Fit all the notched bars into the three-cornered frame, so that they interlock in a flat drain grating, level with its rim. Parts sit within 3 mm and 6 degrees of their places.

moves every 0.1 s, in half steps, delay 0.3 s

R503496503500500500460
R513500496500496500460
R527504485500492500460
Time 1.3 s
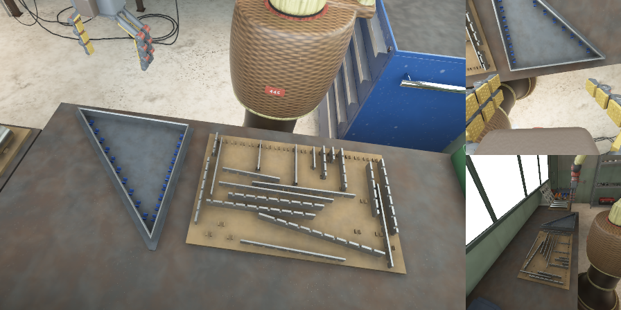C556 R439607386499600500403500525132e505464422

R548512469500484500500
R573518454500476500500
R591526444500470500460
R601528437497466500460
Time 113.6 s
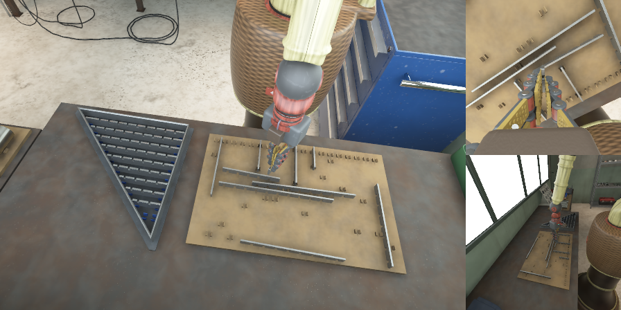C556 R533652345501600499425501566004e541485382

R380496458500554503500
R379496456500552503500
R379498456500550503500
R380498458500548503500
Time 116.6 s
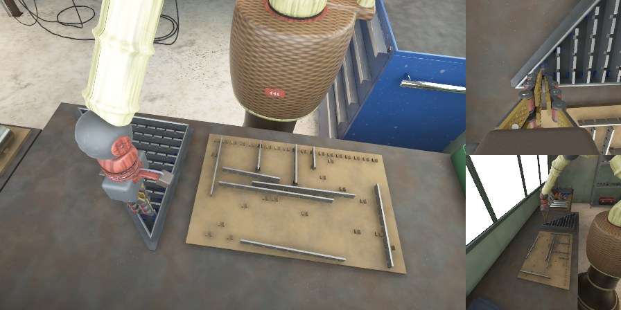C556 R455658315500600499516501599004e497510372

R506506503
R504500501
hold
hold
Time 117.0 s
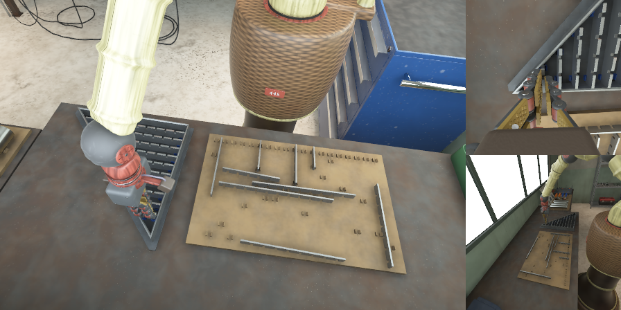C556 R455663315500600499516501599004e496514371

hold
R504496501500500500510
R504496501500500500506
hold
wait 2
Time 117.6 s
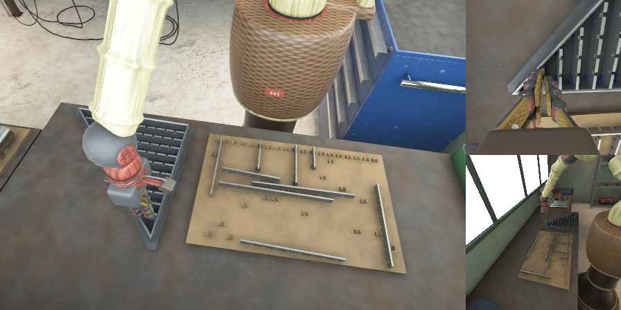C556 R456663315500600499516501599004e496514371

hold
hold
hold
hold
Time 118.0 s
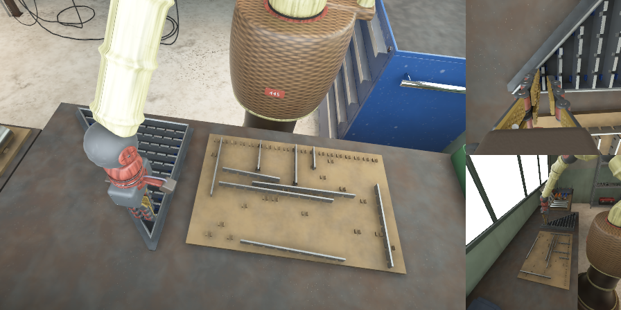C556 R456663315500600499516501599012e496514371

R501496501
hold
hold
hold
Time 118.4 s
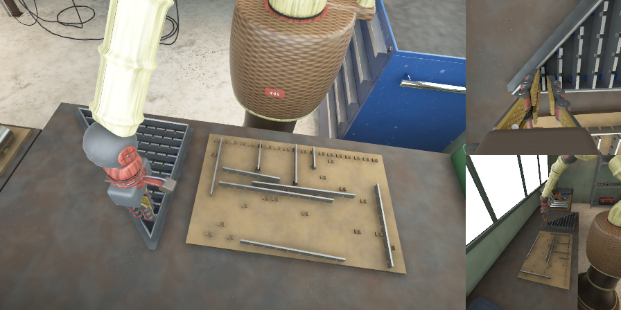C556 R456663315500600499516501599012e496514371

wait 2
R508482503
R518466504
R540464509
R566472513
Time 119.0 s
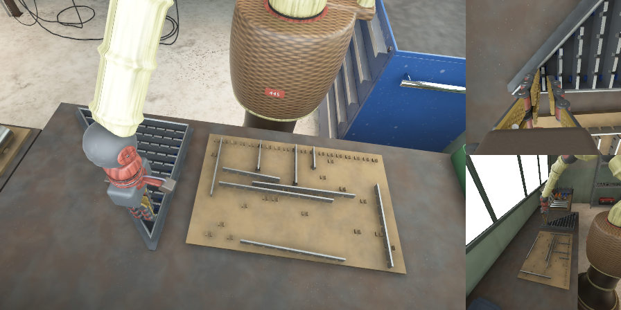C556 R456663315500600499516501599012e496514371

R595480516
R614486519
R628492522501498499500
R633496524
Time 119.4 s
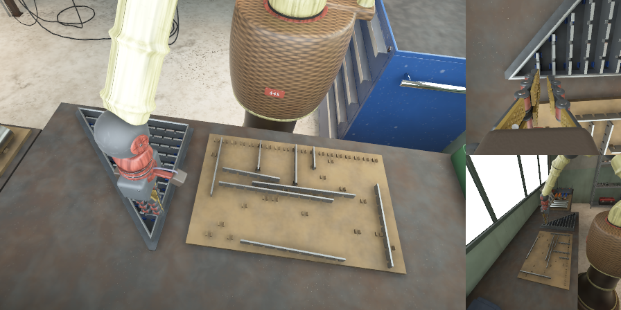C556 R464658316500600499516501599012e501507373

R633496524
R631498525501498499500
R631496525
R633498524499498499500
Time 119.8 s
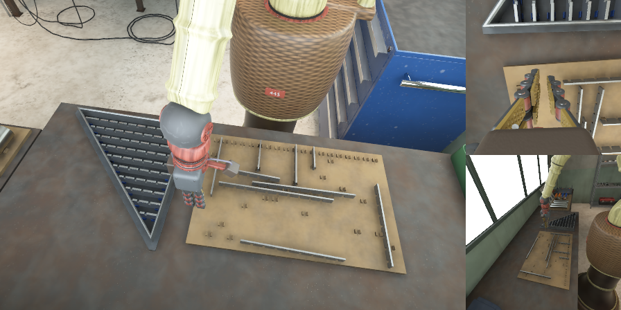C556 R490656321499600499515501599012e515498373

R631498522
R630496524500498497500
R630496524
R628498522
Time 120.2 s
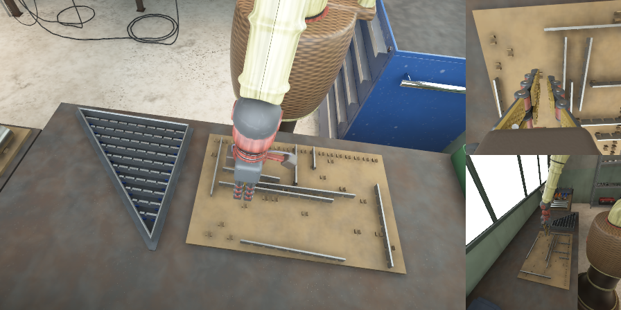C556 R519656326499600499514501599012e532493373

R616502521
R596506518
R571512515
R549516510
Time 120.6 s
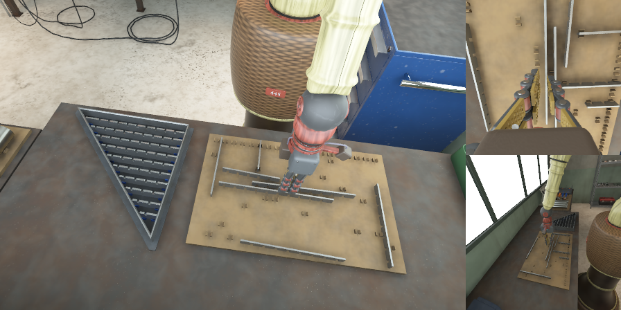C556 R547656331499600499513501599012e549491374

R527520504
R510518502500498500500
R501510501
hold
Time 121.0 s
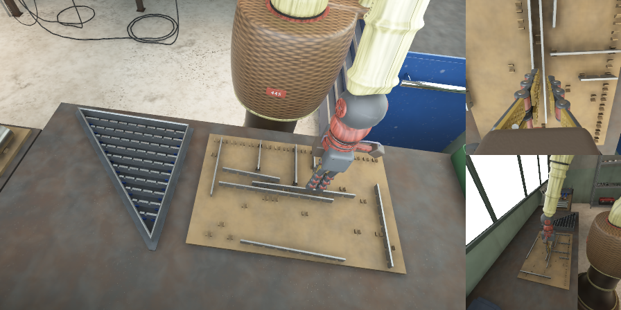C556 R564659335499600499513501599012e560492373

hold
hold
hold
hold
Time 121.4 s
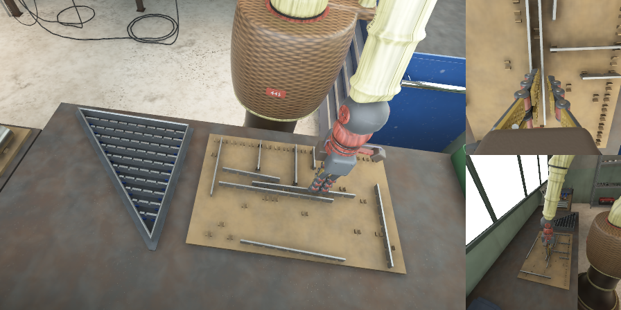C556 R566662334499600499512501599012e561495372

R496496501
R494496503
hold
hold
hold
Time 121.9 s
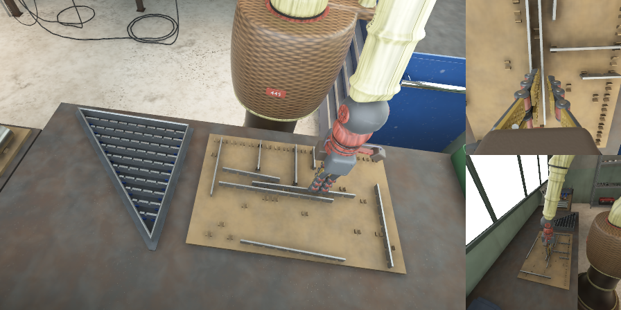C556 R566662334499600499512501599012e561495372

R500502503499500499500
R500506503
R500508503500500497500
R499508501
